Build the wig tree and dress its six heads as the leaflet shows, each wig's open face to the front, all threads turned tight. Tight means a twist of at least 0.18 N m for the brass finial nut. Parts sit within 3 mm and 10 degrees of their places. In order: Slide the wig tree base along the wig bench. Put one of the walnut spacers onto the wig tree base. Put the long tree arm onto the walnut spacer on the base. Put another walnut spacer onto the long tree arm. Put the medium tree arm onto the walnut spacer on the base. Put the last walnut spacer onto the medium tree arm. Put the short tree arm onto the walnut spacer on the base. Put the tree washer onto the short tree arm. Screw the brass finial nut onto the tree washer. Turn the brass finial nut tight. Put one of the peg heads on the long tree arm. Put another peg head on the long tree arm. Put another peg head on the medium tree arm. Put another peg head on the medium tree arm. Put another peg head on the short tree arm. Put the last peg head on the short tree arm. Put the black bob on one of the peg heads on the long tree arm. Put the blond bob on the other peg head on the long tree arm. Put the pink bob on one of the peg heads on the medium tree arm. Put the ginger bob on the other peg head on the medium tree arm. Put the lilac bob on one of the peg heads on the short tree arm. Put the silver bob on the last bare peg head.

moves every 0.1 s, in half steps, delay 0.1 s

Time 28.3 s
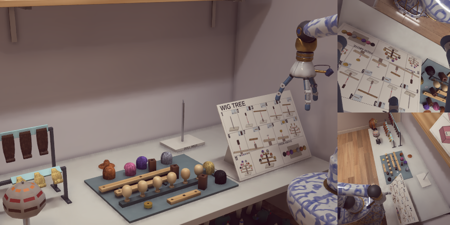C518 R621610637500600501415500447142t500418647i571541647m429541647e646536561

hold
B501503500
B504512501
B508524503
B511536505
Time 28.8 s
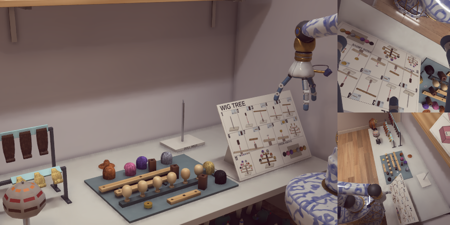C518 R618610636500600501416500446142t500418647i571541647m429541647e644536560

B514545506
B517552506
B519558507
B519561507
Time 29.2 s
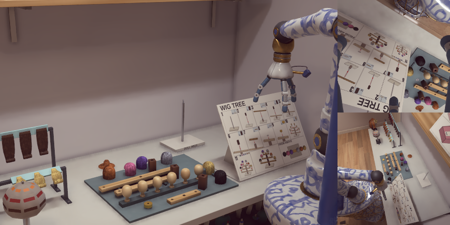C518 R596610630500600501416500445142t500418647i571541647m429541647e625536555

B519561507
B519558507
B517552507
B514545506
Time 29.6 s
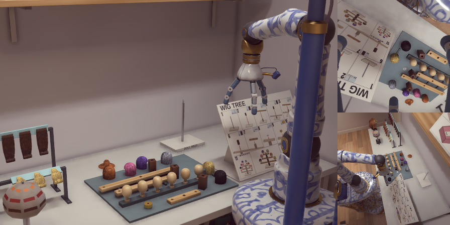C518 R568610622500600501418500443142t500418647i571541647m429541647e599536548

B511535504
B508525503
B505513502
hold
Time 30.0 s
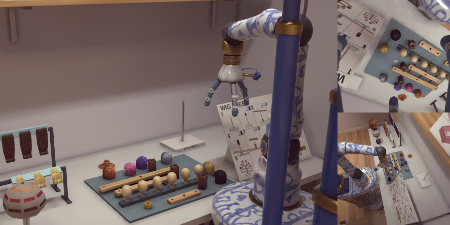C518 R553610618500600501418501442142t500418647i571541647m429541647e583536543

hold
hold
hold
hold
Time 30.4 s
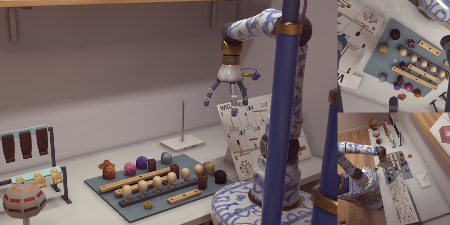C518 R553610617500600501418500442142t500418647i571541647m429541647e582536542

hold
R500496500
R500484500e500486500
R500470500e500468500
R500458500e500456500
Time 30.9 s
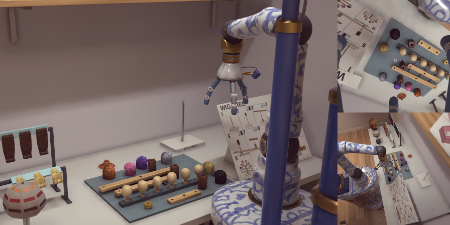C518 R553607617500600501418500442142t500418647i571541647m429541647e582535542

R500448500e500456500
R500448500e500458500
R500454500e500458500
R500456500e500458500
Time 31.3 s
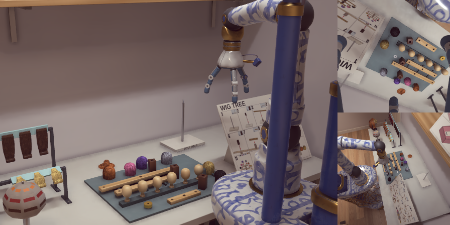C518 R553597617500600501418500442142t500418647i571541647m429541647e582526542

R500458500e500458500
R500460500e500458500
R500460500e500458500
R500460500e500458500
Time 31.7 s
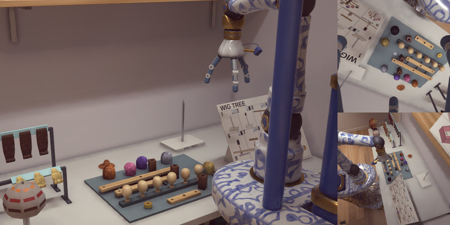C518 R553588617500600501418500442142t500418647i571541647m429541647e582517542

R500460500e500458500
R500462500e499458501
R501472501e500460503
hold
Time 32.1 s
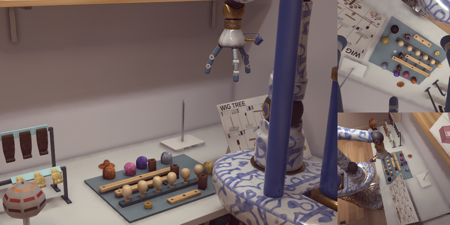C518 R553580617500600501418500442142t500418647i571541647m429541647e582508542

hold
hold
hold
R500498500
E499500
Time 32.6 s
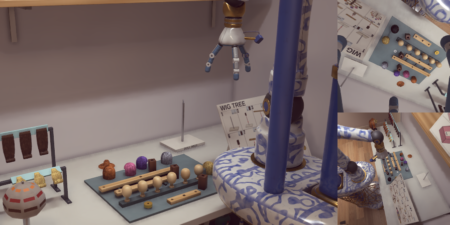C518 R553579618500600501418500442142t500418647i571541647m429541647e582505543

E483504
E456510
E426517
E408521
E413521
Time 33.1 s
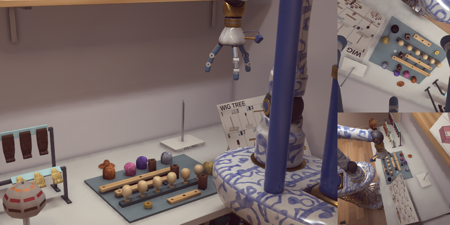C518 R553579617500600501418500442142t500418647i571541647m429541647e582505543

E438515
hold
hold
hold
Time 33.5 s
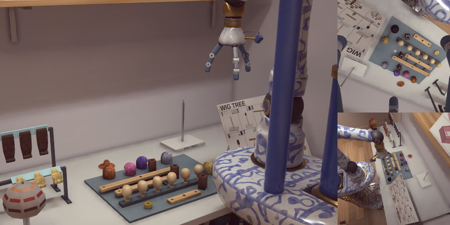C518 R553579617500600501418500442142t500418647i571541647m429541647e582505543

hold
hold
hold
R492510514500514500500t500502500i499499500m501499500
R484522530500530500500t500507500i494497500m506497500
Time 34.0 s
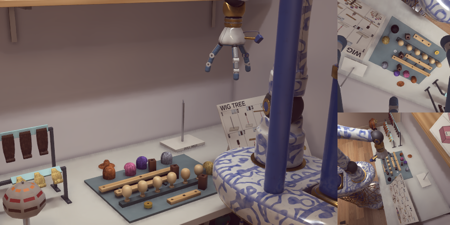C518 R553579618500600501418500443142t500418647i571541647m429541647e582505543

R472534549500548500500t500512500i490494500m510494500
R466542560500560500500t500511500i490495500m510495500
R466548560500566500500t500509500i491495500m509495500
R468552554502570501500t500506500i491495500m509495500
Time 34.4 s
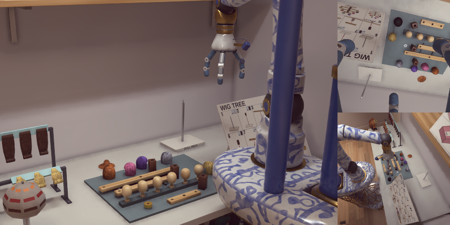C518 R547587628500600500403500477124t500431647i560535647m440535647e579505554

R472554545504572501500t500505500i491494500m509494500
R474556539504572501500t500505500i491494500m509495500
R476556540506570500500t500506500i491495500m509495500
R477556543508570501500t500507500i491495500m509495500
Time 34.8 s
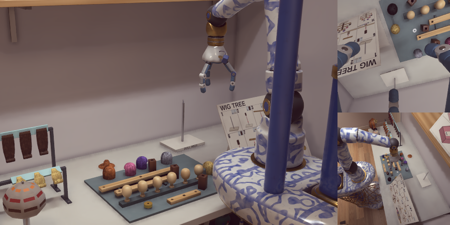C518 R540599638500600501404500530103t500437647i550529647m450529647e575507568

R479558548510570502500t500508500i490495500m510494500
R482558551514570503500t500508500i490494500m510494500
R482558557519568505500t500508500i490494500m510494500
R481560561523568507500t500508500i490494500m510494500
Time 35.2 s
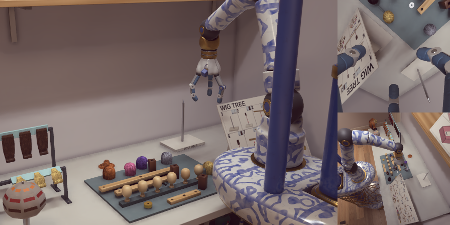C518 R536611649501600509432494573080t500447647i539523647m461523647e570511579

R483558566524566509500t500509500i489494500m511494500
R484556569527566513500t500511500i489494500m511493500
R483554571530564516500t500512499i490494499m510494499
R483554573532562517500t500513499i495497499m505497499
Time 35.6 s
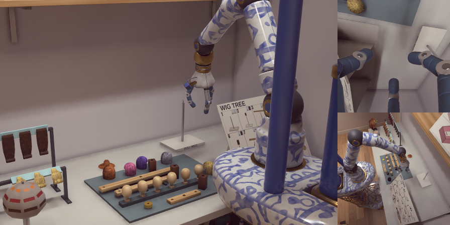C518 R532624664501597525476476594054t500458647i527516647m473515647e563517588

R483552573533560521500t500513500i496498500m504498500
R483552573534560524500t500506500i499499500m501499500
R483550571534558528500t500505498i489494496m511494496
R480550569533558532500t500502500i499499500m501500500
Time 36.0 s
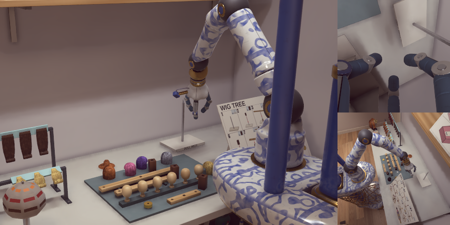C518 R528635680502589545524456587038t500471647i522513647m478513647e549525593

R482550564532554534500t500504499i496497498m505498498
R481552561533554536500t500512497i489494495m511494495
R480554557532552540500t500502501i503502501m497502501
R480556552528550543500
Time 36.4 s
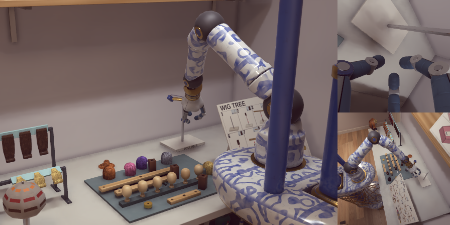C518 R524647694502578562567453558019t500479644i513508643m487508643e532540596

R479562548524550548500
R476568540522548549500
R479572533517544550500t500499500
R480570524514540546500
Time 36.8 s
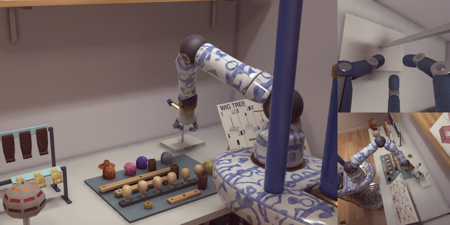C518 R519660704501569573594475522033t500476647i521512646m479512646e521559599

R484558520509532538500
R489540513507522526500
R495520507505512515500
hold
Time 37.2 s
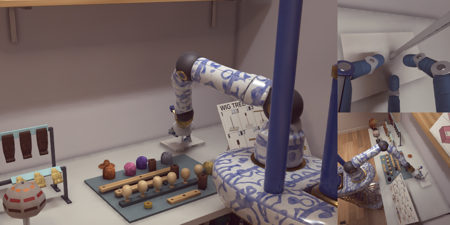C518 R516671707501564576600499500034t500475647i521512646m479513646e518573602

hold
hold
R506504513
R509510527
R508510535
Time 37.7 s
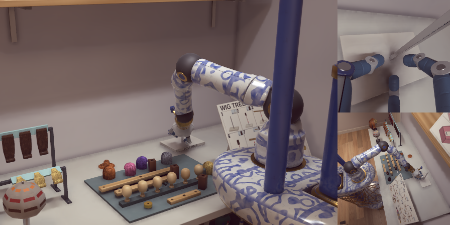C518 R516671708500564577600500500034t500475647i521512646m479513646e518575603

R503504537
R501504537
R499504532
R499502519
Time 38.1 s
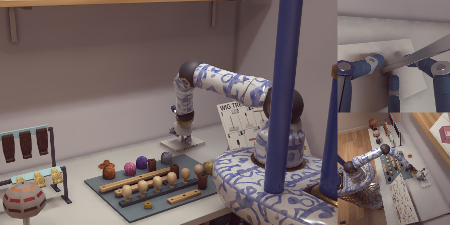C518 R517673716501564577600500499034t500475647i521512646m479513646e521580607

R500498506
hold
Rt500503500i498499500m502499500
Rt500505500i496498500m504498500
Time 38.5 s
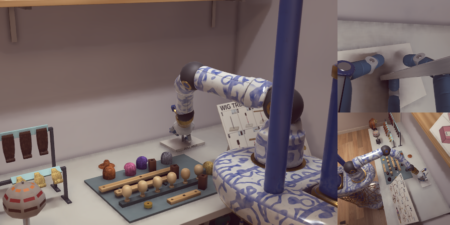C518 R517673719501564577600500500034t500475647i521512646m479513646e522582608

Rt500505500
Rt500505500i496498500m504497500
Rt500505500i496498500m504497500
Rt500505500i496498500m504497500
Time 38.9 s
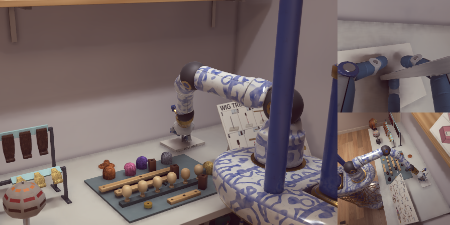C518 R517673719500564577600500500025t500480647i518511646m482511646e522582608

Rt500505500i496497500m504498500
Rt500505500i496497500m504498500
Rt500505500i496497500m504498500
Rt500505500i496498500m504497500
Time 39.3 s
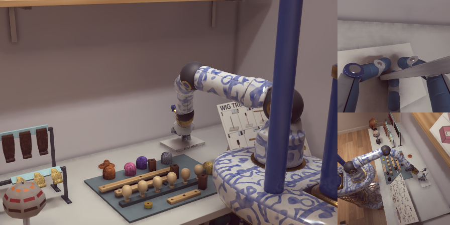C518 R517673719500564577600500500013t500487647i513507647m487508647e522582608

Rt500505500i496498500m504497500
Rt500505500i496498500m504497500
Rt500505500i496497500m505497500
Ri496497500m505497500
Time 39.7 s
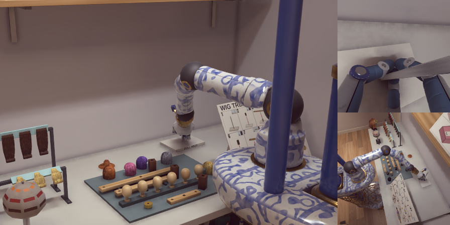C518 R517673719500564577600500500002t500493647i509505647m491505647e522582608

Rt500502499m503498499
Rt500512493i486492491m514492491
Rt500520488i477487483m523486482
Rt500515492i483490488m517490488
Rm516490489
R503500499
R510504495t500515492m517489488
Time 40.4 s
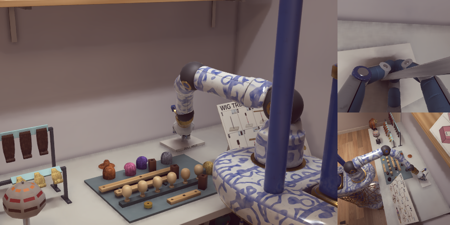C518 R517674719500564577600500500000t500495647i506504647m494504647e522582608

R519506490i483489488
R528508487498500499500t500519489i480488485m521487485
R537508482498502499500t500522486i477487482m523487482
R545508479t500526484i474487479m526486479
